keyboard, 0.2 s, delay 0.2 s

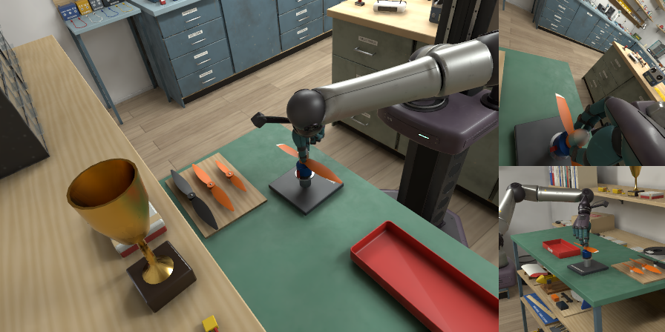R 50 577 670, -1 100 1, 13 -1 99, 23, tips 15 27 125, 24 65 125, 6 65 125, -10 40 66, -21 39 60. Camera 711, -10 67 74, 99 15 0

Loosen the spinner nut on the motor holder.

> x17 thumb 0 14 -3 index -1 -3 -1 middle -1 -6 -2 ring 0 0 -3 little 0 0 -2
